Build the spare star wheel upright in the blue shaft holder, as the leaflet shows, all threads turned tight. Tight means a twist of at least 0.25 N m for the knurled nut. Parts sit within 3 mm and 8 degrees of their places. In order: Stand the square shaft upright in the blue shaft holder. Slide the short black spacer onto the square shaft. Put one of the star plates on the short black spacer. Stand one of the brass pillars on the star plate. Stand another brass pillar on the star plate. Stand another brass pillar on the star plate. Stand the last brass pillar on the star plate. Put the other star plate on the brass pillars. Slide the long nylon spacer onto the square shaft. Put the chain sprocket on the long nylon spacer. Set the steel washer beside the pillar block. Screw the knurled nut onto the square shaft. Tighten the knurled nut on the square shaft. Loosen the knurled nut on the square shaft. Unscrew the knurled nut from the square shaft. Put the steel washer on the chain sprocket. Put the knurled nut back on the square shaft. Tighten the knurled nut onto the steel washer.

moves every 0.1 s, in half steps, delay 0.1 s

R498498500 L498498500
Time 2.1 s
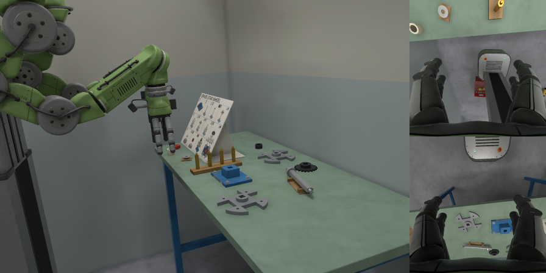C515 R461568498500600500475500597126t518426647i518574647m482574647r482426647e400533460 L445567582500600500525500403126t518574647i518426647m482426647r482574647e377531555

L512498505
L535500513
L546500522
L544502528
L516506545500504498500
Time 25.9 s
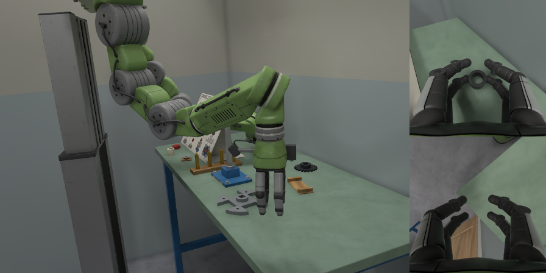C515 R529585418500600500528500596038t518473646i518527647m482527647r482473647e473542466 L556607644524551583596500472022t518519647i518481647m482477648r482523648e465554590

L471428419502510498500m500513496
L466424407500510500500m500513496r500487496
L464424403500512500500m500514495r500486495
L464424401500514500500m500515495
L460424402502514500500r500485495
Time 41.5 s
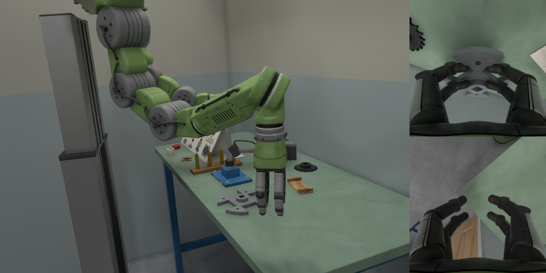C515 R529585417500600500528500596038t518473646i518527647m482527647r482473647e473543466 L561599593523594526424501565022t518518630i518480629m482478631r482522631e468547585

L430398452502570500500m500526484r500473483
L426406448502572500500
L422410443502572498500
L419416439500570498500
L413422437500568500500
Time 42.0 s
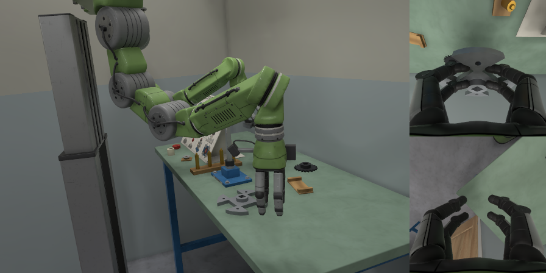C515 R529585417500600500528500596038t518473646i518527647m482527647r482473647e473543466 L542573578536593507480500598022t517518629i518481629m482478631r482522631e449548586

L409428438500562500500e456490502
L405436436500558500500t501489494i500519490m500525484
L403450438500550500500
L404468444498540502500
L421492457498528502500
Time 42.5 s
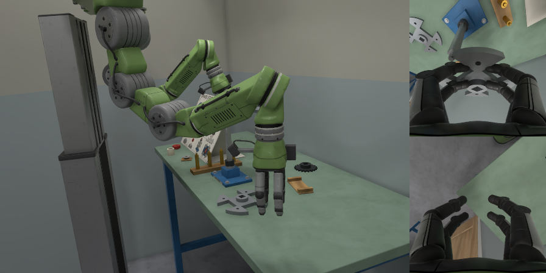C515 R529585417500600500528500596038t518473646i518527647m482527647r482473647e473543466 L519558561537592489529499596022t518518630i518481629m482478631r482522631e437546587

L456516478500516500500e463504513
L482522495
L494512500498502502500
hold
hold
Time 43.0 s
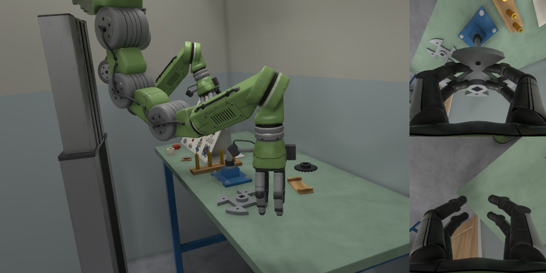C515 R529585418500600500528500596038t518473646i518527647m482527647r482473647e473543466 L508560555534593484543500591022t518519630i518480629m482478631r482522631e429546590

Li500519491m500526484
hold
hold
hold
L498498502
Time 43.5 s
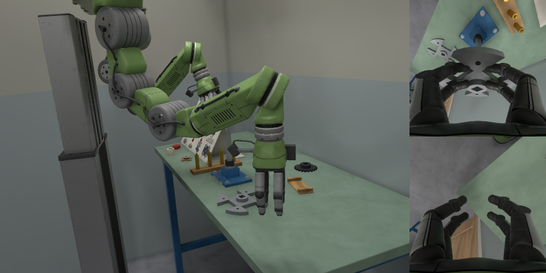C515 R529585417500600500528500596038t518473646i518527647m482527647r482473647e473543466 L508560555534593484543500590022t518519630i518481630m482478631r482522631e429546590

L496502502
L496506502500498498500
L496508502
L496508502
L496508502500500500500
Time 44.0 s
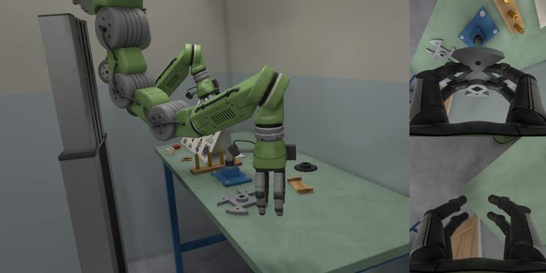C515 R529585417500600500528500596038t518473646i518527647m482527647r482473647e473543466 L508562555534593484542500591022t518519630i518481630m482478631r482522631e428547590

L498508502t500489494m500526483r500473482
L498508502
L496508504
L496508504
L496508502
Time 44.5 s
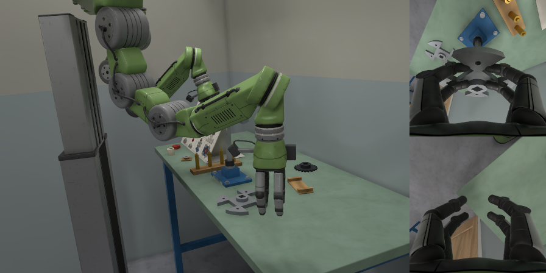C515 R529585417500600500528500596038t518473646i518527647m482527647r482473647e473543466 L508565555534593485542500591022t518519630i518481630m482478631r482522631e427549590

L498506502
L498506502
L498508502
L498508502
hold
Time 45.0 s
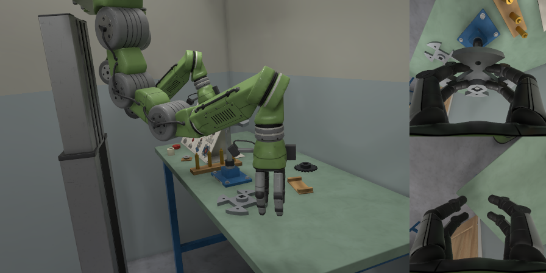C515 R529585417500600500528500596038t518473646i518527647m482527647r482473647e473543466 L508568555534593485542500591022t518519630i518481630m482478631r482522631e426550591

hold
Li499518491m499526482r499473480
hold
L496500502
L496516502
L498534502
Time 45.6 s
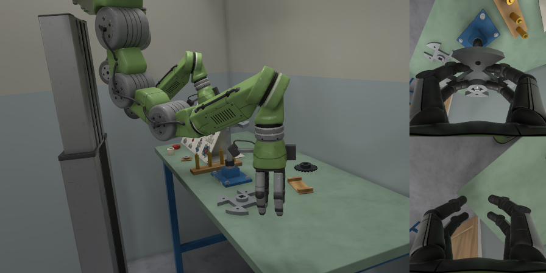C515 R529585417500600500528500596038t518473646i518527647m482527647r482473647e473543466 L508569555534593485542500591022t518518630i518481630m482477631r482522630e426550591

L498548502
L496558502
L496562502
L496564502
L496564502
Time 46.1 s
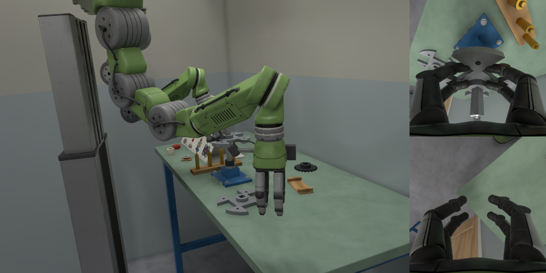C515 R529585418500600500528500596038t518473646i518527647m482527647r482473647e473543466 L508585555533593485542500591022t518518630i518481630m482477631r482522630e422554593

L496562502
L496554502
L496544502
L496532502
L496522502
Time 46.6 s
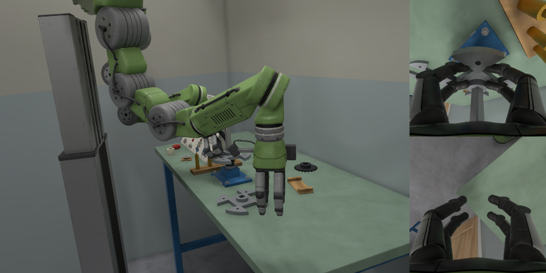C515 R529585417500600500528500596038t518473646i518527647m482527647r482473647e473543466 L508601555533593485542500591022t518518630i518481630m482478631r482522630e417557595

L496510502t501489495i499518492m499526482r499473481
hold
hold
Lt500494497i499509496m500515493r500485492
L496498504t500500499i500501500m500501500r500499500
Lt500501499i500499500m500499500r500501500
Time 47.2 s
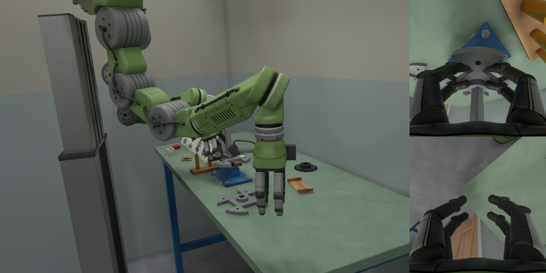C515 R529585417500600500528500596038t518473646i518527647m482527647r482473647e473543466 L508602555534593484542500591022t519519631i518481630m482478631r482522630e417557595

L496498502500500500500t500501500i500499500m500498500r500502500
L496498504t500502500i500498500m500497500r500503500
L496498504t500502500i500498499m500497500r500503500
Lt499508500i500492499m500494500r500506500
L496494502t499509500i500491499m500496500r500504500
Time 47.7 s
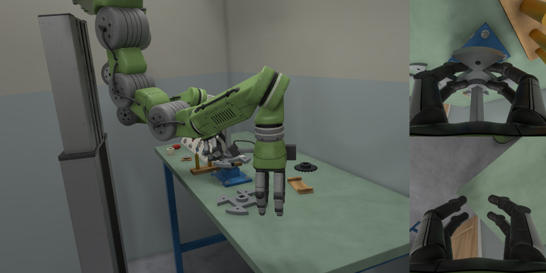C515 R529585417500600500528500596038t518473646i518527647m482527647r482473647e473543466 L508602555534593484542500591030t519523631i518477631m482475631r482525631e417557595

L490476505
L483456509t500494500i500503501m500504500r500496500
L479440514i500504501m500505500r500495500
L480436524500502502500m500505500r500495500
L506454553502504506500i500505500m500504500r500496500
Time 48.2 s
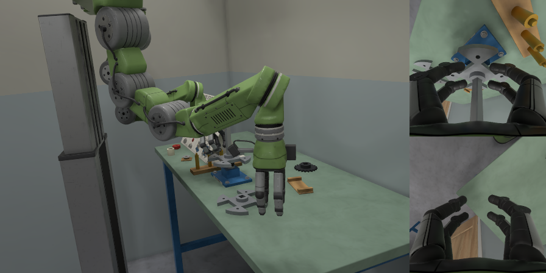C515 R529585417500600500528500596038t518473646i518527647m482527647r482473647e473543466 L505593557534593484542500591036t518524631i518473631m482474631r482526631e415555596

L535476583505506510500t500500499i500506498m500506498r500495498
L560492599507508513500t500502500i500502500m500501500r500499500
L574504600509510515500t500501499i500503499m500503499r500497499
L577518587509510515500t500495498i500510496m500509496r500490496
L572528570509508511500t500499500i500502500m500501500r500498500
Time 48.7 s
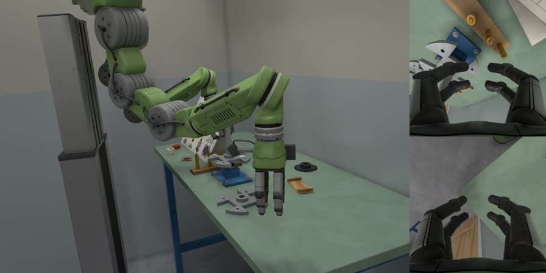C515 R529585417500600500528500596038t518473646i518527647m482527647r482473647e473543466 L517588580522597486549501587029t518523630i518478630m482480630r482520630e433554590

L543536542507506507500i500498501m500496501r500503501
L513536515
L498522502i500497501r500504501
L496506500r500502501
hold
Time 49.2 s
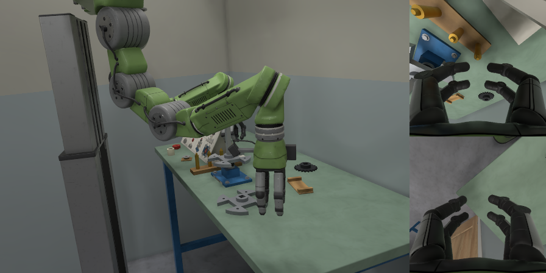C515 R529585418500600500528500596038t518473646i518527647m482527647r482473647e473543466 L525596587517598489552501586027t518522630i518479630m482478630r482521630e440555590

hold
hold
hold
L502524500
L504546498498498498500t500496500i500502500m500502500r500497500
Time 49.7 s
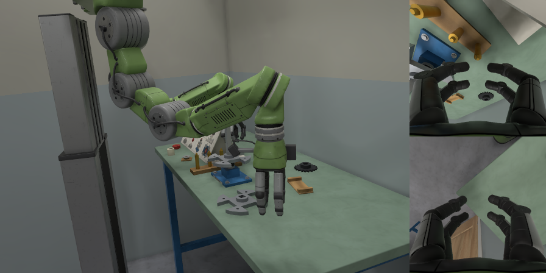C515 R529585418500600500528500596038t518473646i518527647m482527647r482473647e473543466 L525596587517598489552500586028t518523630i518479630m482478630r482522631e440555590

L502548500t500494500i500504500m500504500r500495500
L498538502i500504500m500504500r500495500
L498522502t500497500i500504500m500504500r500495500
Lt500498500i500504500m500504500r500495500
Lt500498500i500504500m500504500r500495500
